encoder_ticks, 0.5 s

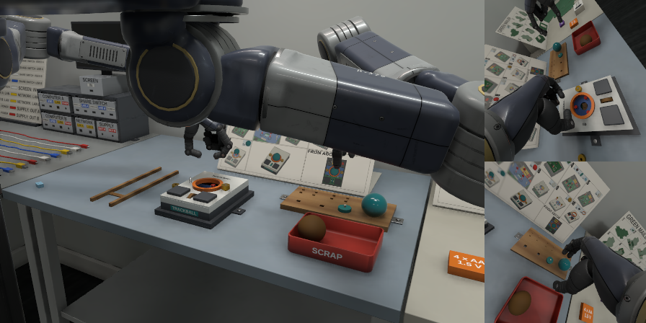R joints 78 81 -79 117 64 -74 38, 458 -294 153, 0 0 -100, 100 0 0, 63, tips 15 8 124, 24 85 125, 7 86 126, -10 40 66, -21 40 59. L joints 34 95 -100 101 98 -42 -9, 440 4 101, 0 0 -100, -31 95 0, 15, tips 17 -26 107, 17 -68 108, 6 -43 74, -10 -40 66, -21 -39 60. Torso joints 518. Base. Camera -270 -466 382, 83 45 -32, 48 -88 0
2930,2972,1149,3375,2780,1205,2481,63,15,8,124,24,85,125,7,86,126,-10,40,66,-21,40,59,2440,3123,910,3197,3168,1565,1942,15,17,-26,107,17,-68,108,6,-43,74,-10,-40,66,-21,-39,60,518,0,0,2048

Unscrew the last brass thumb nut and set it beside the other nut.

2930,2973,1151,3375,2782,1204,2481,63,15,8,124,24,85,125,7,86,126,-10,40,66,-22,39,59,2326,3057,963,3078,3278,1458,1670,15,17,-26,107,17,-68,108,6,-43,74,-10,-40,66,-21,-39,59,517,0,0,2048
